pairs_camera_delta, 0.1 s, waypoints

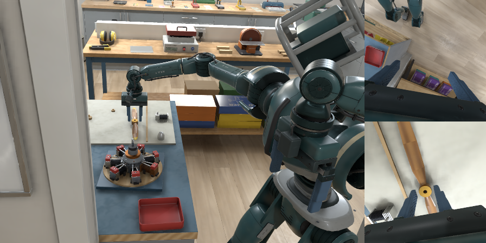R -213 -14 1497, -6 88 48, -99 -1 -11, 39. L 211 119 633, -6 88 47, 34 46 -82, 110. Base. Camera 743, 6 -88 -47

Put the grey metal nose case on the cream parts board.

R: position x=+2 y=-17 z=-18 rotation rx=+0.0 ry=+0.2 rz=+0.0 grip=+11 | L: position x=+0 y=+0 z=+0 | base forward=+0 left=+0 turn_left=+0.0
